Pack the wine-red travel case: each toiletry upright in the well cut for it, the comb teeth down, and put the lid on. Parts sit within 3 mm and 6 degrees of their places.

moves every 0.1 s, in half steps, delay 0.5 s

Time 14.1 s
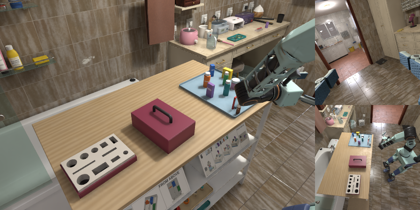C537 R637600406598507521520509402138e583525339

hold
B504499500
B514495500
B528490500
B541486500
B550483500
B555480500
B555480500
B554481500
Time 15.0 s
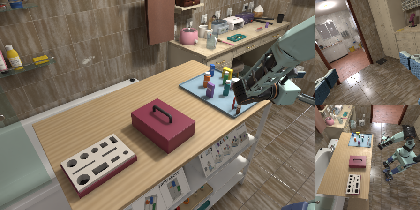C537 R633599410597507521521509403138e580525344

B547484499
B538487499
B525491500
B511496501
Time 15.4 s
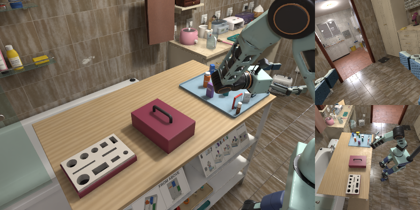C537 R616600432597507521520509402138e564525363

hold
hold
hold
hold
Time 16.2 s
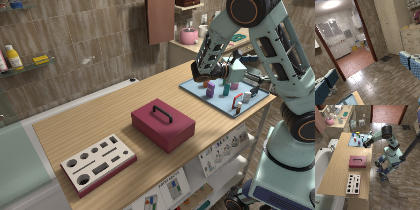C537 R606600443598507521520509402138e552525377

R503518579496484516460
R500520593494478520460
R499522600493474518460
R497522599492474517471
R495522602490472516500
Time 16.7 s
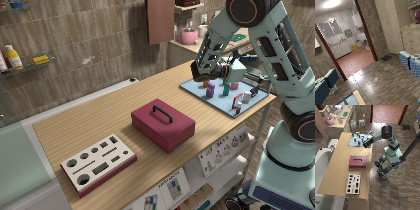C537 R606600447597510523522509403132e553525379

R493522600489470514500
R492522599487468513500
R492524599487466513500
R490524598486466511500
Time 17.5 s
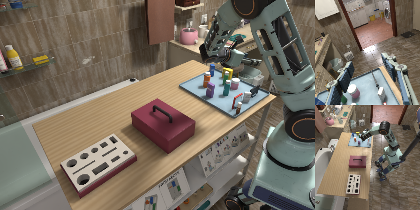C537 R605609490578535552554504416070e559524391

R490522569484464504500
R493520561486464503500
R493520555487466504500
R493518544489470503500
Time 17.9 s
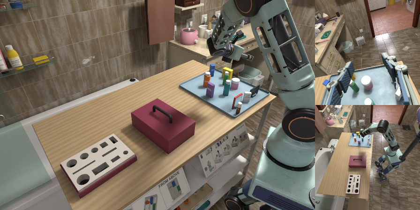C537 R604614509562546564572500431070e562525398

R496512530490478501500
R497506514496488501500
hold
R497500500500498500500
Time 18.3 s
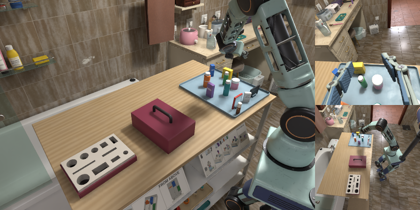C537 R603619523544554572587495451070e566527405

hold
hold
hold
R500502503500498500500
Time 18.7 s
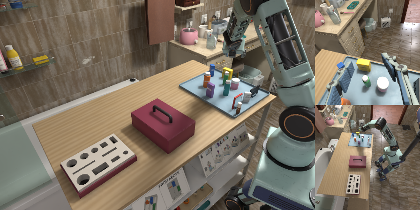C537 R602621528534559574593493463070e567527407

R501508507496494501500
R503514514492486500500e503508514
R504520521489478500500e501512521
R503528523486472500500e506516528
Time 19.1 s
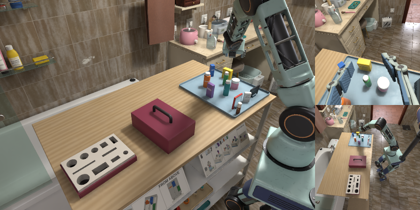C537 R602621528533559574593493463070e568527407

R504532521482466501500e511518534
R507532518482462501500e516520538
R510532507479458501500e518520541
R510530499480456503500e521522541
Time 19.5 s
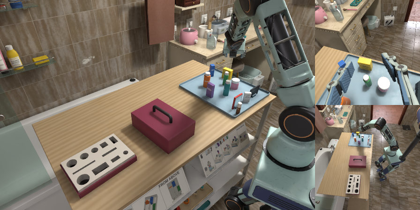C537 R602623531528562574595492471070e568529410

R511530489482458504500e523524540
R514526480483460506500e524522535
R514522475483462506500e526522534
R513516473486468506500e523518528
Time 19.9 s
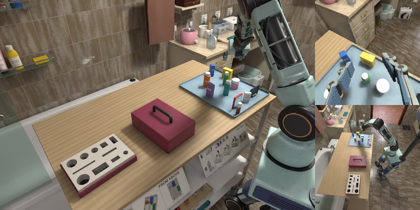C537 R604631535506573568599490502070e571534418

R510512473489476506500e518514521
R508508480492482503500e513512516
R506504489496490501500e507508510
hold
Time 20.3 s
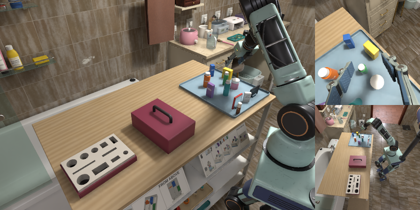C537 R606637531487581558595494530070e575539426

hold
hold
R510510493
R517522486
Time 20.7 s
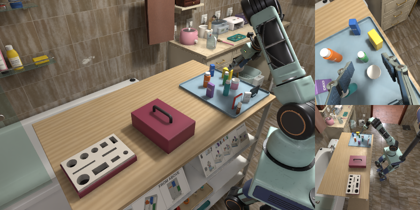C537 R609639527476584548589499546070e578541430

R514546489499500501500
R507566493
R503572497
R501564499
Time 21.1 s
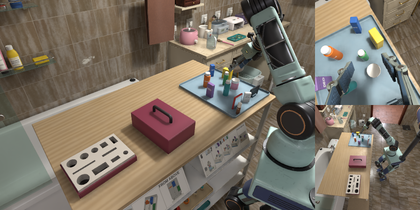C537 R610641525476584548589500546070e579541430

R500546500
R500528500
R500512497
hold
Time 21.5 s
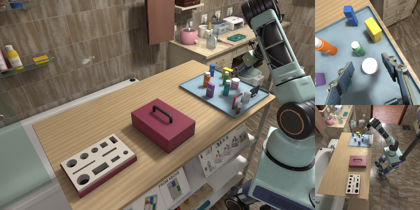C537 R611652524475585547589501546070e581546435

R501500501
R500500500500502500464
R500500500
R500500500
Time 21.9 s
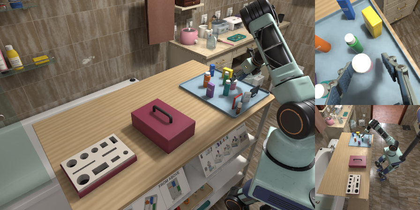C537 R611659524475585547589501546070e581549438

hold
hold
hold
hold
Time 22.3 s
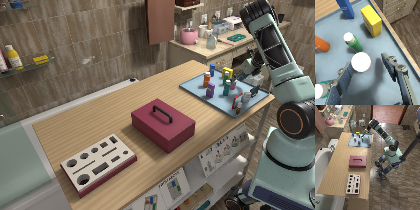C537 R611659524475584547589501546064e581549437

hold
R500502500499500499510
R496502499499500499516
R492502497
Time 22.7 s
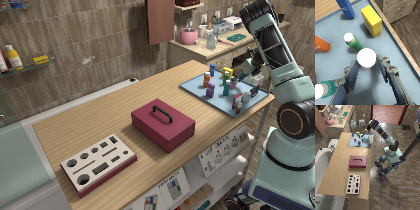C537 R611659524475584547589501546046e581549437

R487498499500500500513
R486498503
R486500506
R487502507
R492500506
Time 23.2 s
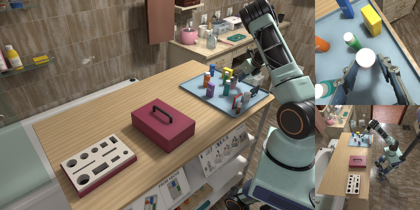C537 R611660524475585547589501546061e580549437

R494500503
hold
hold
hold
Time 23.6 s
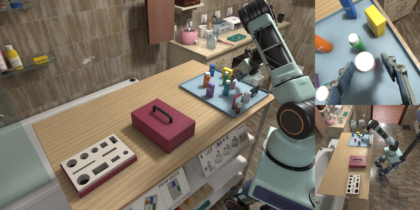C537 R608660524475585547589501546068e579549437

R500498500501500499466
hold
R499498499
hold
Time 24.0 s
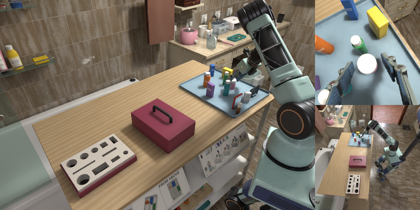C537 R607660525475585547589501546068e579549437

hold
hold
hold
hold
Re494508503
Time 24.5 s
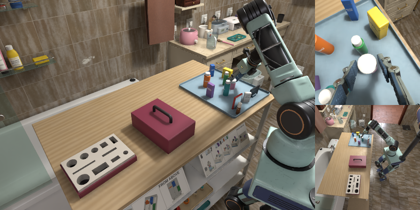C537 R607659525476585547589500546043e578549436

Re482516504
R501500499e472524506
R500496500e477518503
R500482500e496496496
R500462500
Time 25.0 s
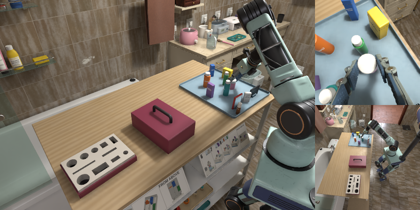C537 R607659525476585547589500546043e578549436

R500432500
R497412500
R494408494500498500500
R482420482
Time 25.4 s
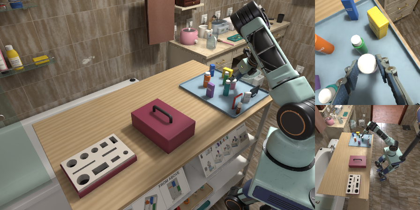C537 R607659525476585547589500546043e574552436

R458440460
R436460442500496500500e467452431
R424472429500494500500e467452422
R421478427499492501500e477454418
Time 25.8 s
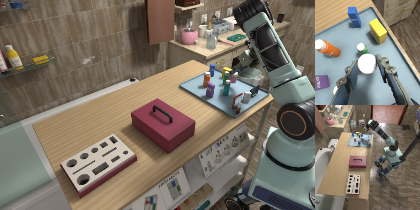C537 R606641524476585547589500546043e574542429

R422484425497490500500e487458419
R422488425497488500500e494460421
R421490427499488501500e501462422
R421492427500488500500
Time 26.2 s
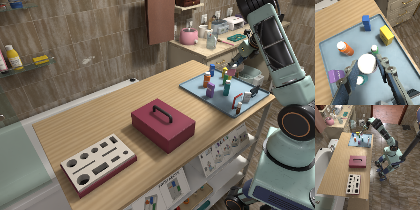C537 R596631515475584548588499547043e568531414

R419492422499488499500
R421492424497488500500
R422494425499488501500
R422496425499488501500e532478439
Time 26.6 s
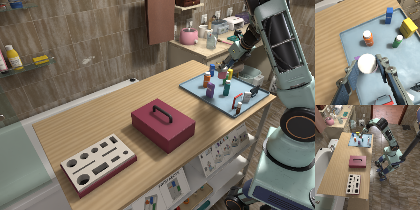C537 R579628498471584545584500553043e567522396

R421496424500486500500e531482443
R421496424499486499500
R421496424499488501500
R421496427499488501500
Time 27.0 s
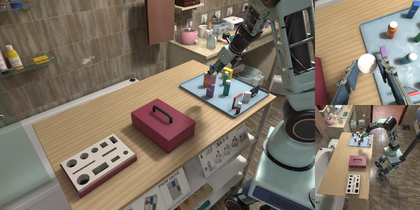C537 R561626482468585543580500560043e573515380

R421498424500488500500e496502451
R422500425500488500500e480508446
R421500424499488501500e482510448
R421500424499486501500e480512449
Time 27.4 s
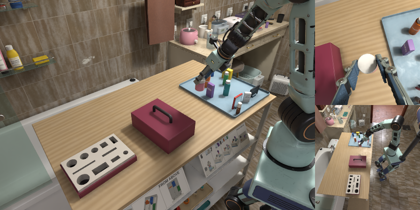C537 R544625465464585539574500567043e580512368

R419500425500486500500e482512451
R421500424500488500500e482514453
R422500425499488501500e480516452
R422502425499488501500e482518456
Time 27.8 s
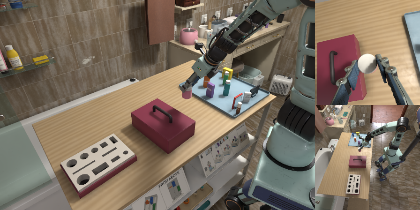C537 R526625449461585536568500573043e577513356

R419502425499488501500e480520458
R422502425499488501500
R422502425500486500500
R422504425500486500500
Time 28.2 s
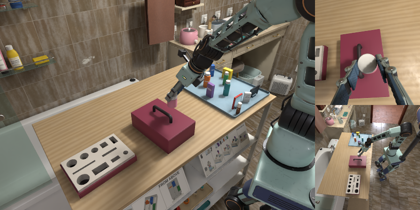C537 R507625431458585532560500580043e572517344

R421506424499488501500
R424506427499488501500
R422506425499488501500
R422508425500488503500
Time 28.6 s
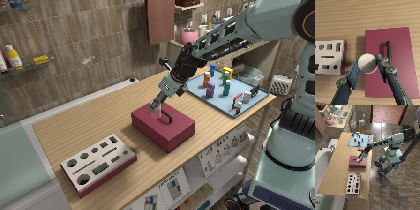C537 R491626416455585528554500584043e567522334

R421510424499488501500
R421510427500488500500
R422514428500488500500
R422516425500488503500
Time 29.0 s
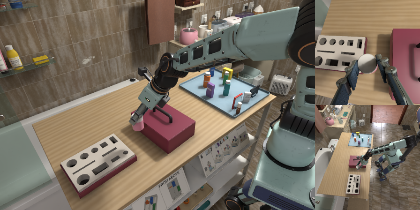C537 R474627400453585524546500589043e561529326

R424520427500490503500
R424526429499492501500e465556476
R429536435
R438546444500496503500
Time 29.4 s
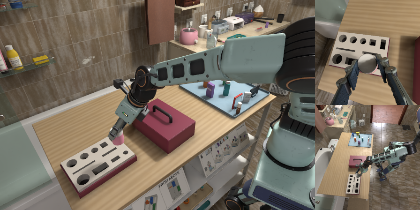C537 R456629383452585520538500593043e554538319

R462554465500498503500
R482554484
R496542496
R500524500
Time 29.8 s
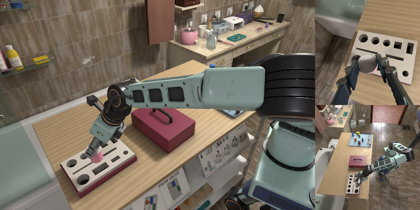C537 R438636366451585516531500595043e546551314

R501510501
R501502501
hold
hold
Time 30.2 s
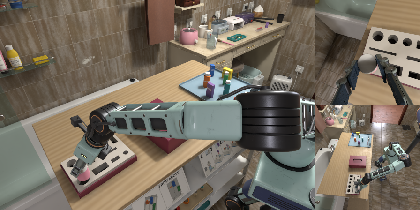C537 R432646360450585516531500595043e542558313

hold
hold
R499500501
R496502504
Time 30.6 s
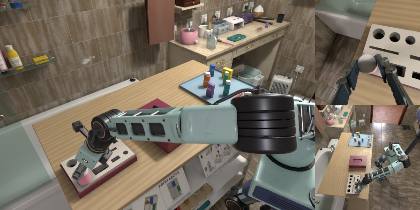C537 R432648360449585516531500595043e542558313

R493502504
R493502504499500501500
R494502503500500503500
R493502504
R496506504
R499508501
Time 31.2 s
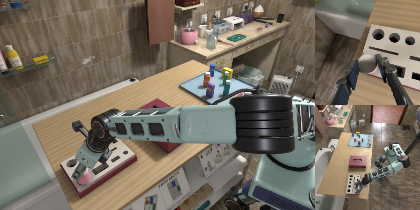C537 R431649361450585516531500595043e541559313

R500510500
R500510500
R500510500
R500510500
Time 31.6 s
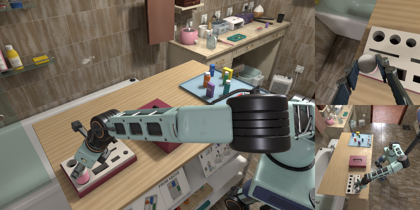C537 R430649362449584516531501595043e540559314

R500510500
R500510500
R501510499
R501510499
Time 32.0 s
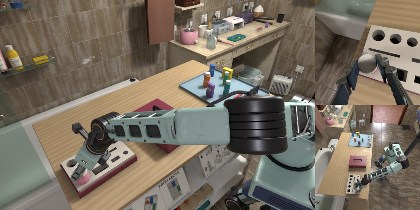C537 R430652362449584516531501595043e539560314

R500510500500502500500
R500512503
R500510500
R500510500
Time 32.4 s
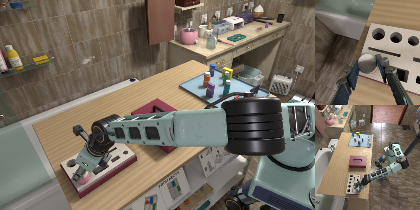C537 R430654362449584516530501595043e539561314

R500510500
R500510500
R500506500
R501506499
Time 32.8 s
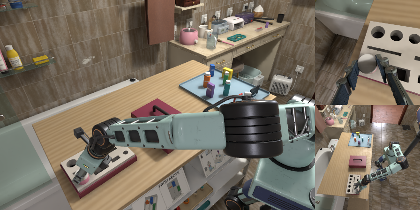C537 R430657362449584516531501595043e538562314

hold
hold
R500504500499500499510
R500500500499500499507
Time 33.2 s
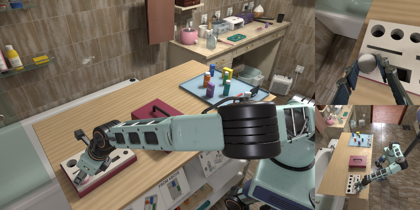C537 R430658362448584516531501595043e537563314

R500484500
R501464501
R503444503
R509428508
R531428531
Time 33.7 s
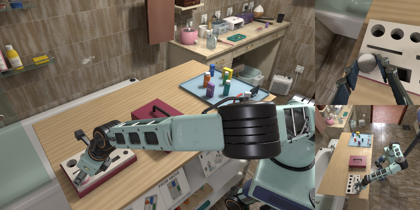C537 R430658362449584516531501595050e537563314

R555444555500502500500
R567462569500506500500e531446517
R574472573501508499500e530450518
R575480578501510499500e528454523
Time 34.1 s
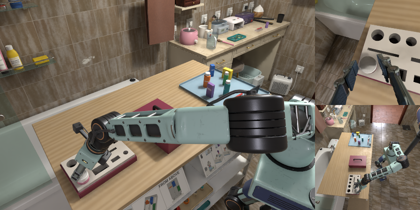C537 R432645364449584516531501595050e541557314

R577484579501510499500e526456525
R577488579500512497500e523460528
R575490575500512497500e521464530
R575492578501512499500e520466531
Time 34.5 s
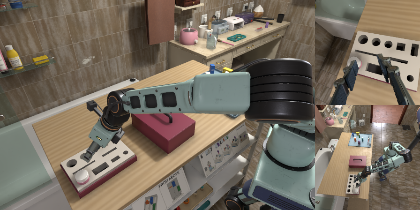C537 R445637377449584518535501594050e548544319

R578492580500512500496e518466535
R577496579499512499500e516470538
R577498579500512497500
R577496579501512499500
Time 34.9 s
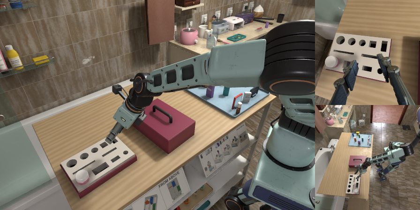C537 R462634393451585522542501591050e554535326

R577496579501512499500
R578498578500512497500
R577500579500512497500
R575500578500512500500e507486544
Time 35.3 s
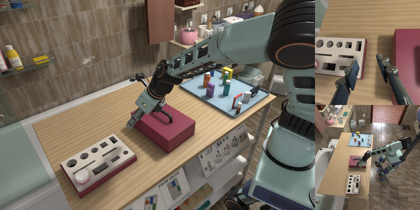C537 R479633411453585525550501587046e558527335

R577500576500512500500e506488542
R575500575500512497500e503490545
R575502578500512497500e500494545
R577502579501512499500e496498547
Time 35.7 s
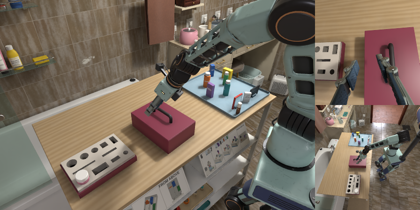C537 R496633428456585529557501582046e562521346

R575502578501512499500e490500547
R574502576500512500500e486504548
R575504578500512500500
R575504578500512497500
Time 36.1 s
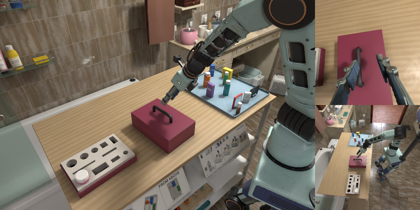C537 R513633445459585533564501577046e563519356

R578504578500512497500
R575506578500512500500
R575506578500512500500
R578508578501512499500e479528569
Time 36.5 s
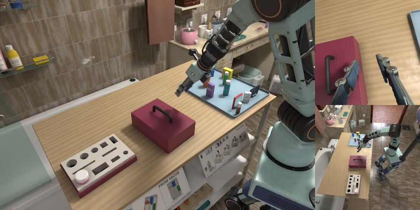C537 R530633462462585536571501571046e560519368

R578512578501510499500e483532574
R574514576500508500500e492534579
R574518576500508500500
R561522564
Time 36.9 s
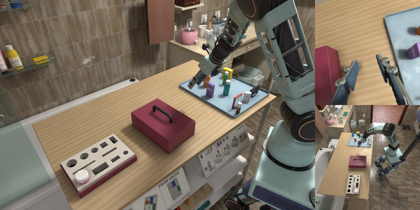C537 R547635479466586539576501564046e557523382

R547524547
R530522527503502500500
R513518513
R503510503
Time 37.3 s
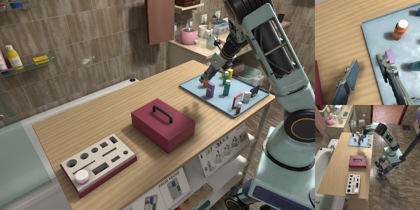C537 R563638496469586540580501559046e554531399

R501502501
hold
hold
R500512500500502500500
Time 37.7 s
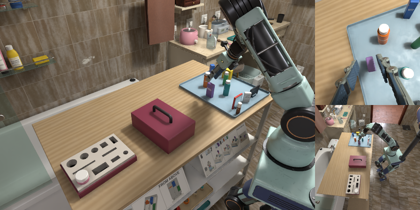C537 R570643503469586541581501559046e556535409

R501526501500504500500
R501536501499506499500
R500540500
R500534500500502500500
R500524500
